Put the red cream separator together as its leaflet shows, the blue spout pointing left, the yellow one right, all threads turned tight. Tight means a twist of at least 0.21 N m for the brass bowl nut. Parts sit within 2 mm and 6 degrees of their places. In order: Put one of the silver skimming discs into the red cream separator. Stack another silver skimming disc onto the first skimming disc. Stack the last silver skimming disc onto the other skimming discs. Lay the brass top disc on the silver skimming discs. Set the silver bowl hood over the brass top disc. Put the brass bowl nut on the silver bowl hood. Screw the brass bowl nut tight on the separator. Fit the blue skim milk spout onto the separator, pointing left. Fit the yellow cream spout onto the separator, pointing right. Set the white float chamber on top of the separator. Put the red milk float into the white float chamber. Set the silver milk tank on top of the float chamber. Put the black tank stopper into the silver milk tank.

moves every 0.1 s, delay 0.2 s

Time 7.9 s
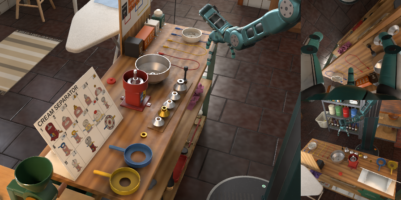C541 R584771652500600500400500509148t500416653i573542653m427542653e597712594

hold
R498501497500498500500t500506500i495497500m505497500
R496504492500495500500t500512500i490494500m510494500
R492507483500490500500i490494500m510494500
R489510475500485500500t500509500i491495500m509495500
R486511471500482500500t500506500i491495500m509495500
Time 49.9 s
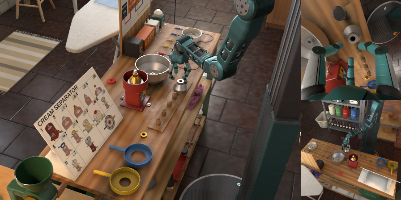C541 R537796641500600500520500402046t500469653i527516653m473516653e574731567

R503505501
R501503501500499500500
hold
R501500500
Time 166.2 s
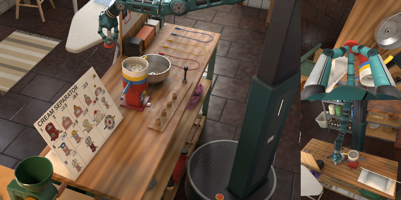C541 R449757661495600501593505464008t500488652i511506652m489506652e533697643

R500483500e500483500
R500484500e501483500
R500485500e501482501
R500487500e500481501
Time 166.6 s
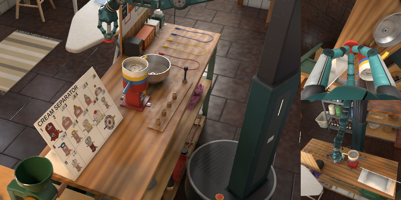C541 R449749661495600501593505464008t500488652i511506652m489506652e533690643

R500491500e500485501
Re500492501
hold
hold
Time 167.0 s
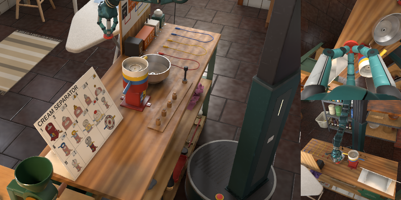C541 R449745661495600501593505464008t500488652i511506652m489506652e533682643

hold
hold
R504494496
R508489491
R517492480
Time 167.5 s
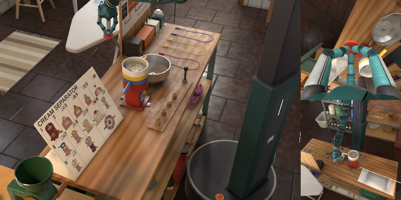C541 R449745661495600501593505464008t500488652i511506652m489506652e533682643

R525497471
R531503465
R532505462
R533508461
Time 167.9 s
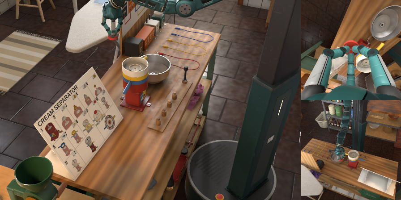C541 R456742652495600502593506464008t500488652i511506652m489506652e539696639

R533510461
R533512461
R532512462
R529513466
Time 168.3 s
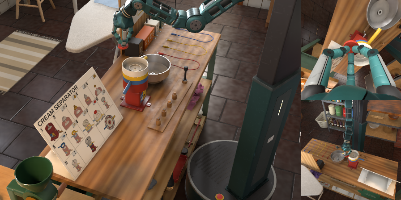C541 R470745636495600502593506465008t500488652i511506652m489506652e550711630

R524513471
R517512480
R510509489
R504506495499500500500
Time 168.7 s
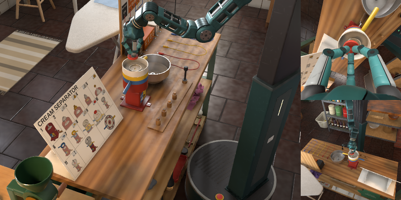C541 R481751622495600502593506465008t500488652i511506652m489506652e559720624

R501504497
R501503499
hold
R500500500
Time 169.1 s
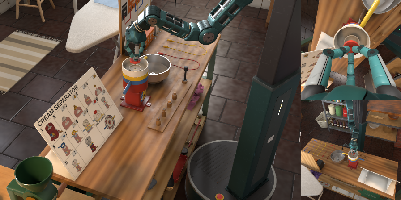C541 R483753620495600501593505464008t500488652i511506652m489506652e562722622

hold
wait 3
R500508500
R501517500
R501522500
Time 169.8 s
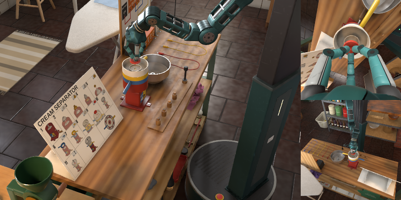C541 R483753620495600501593505464008t500488652i511506652m489506652e562722623

R500521500
R500516500
R501510500
hold
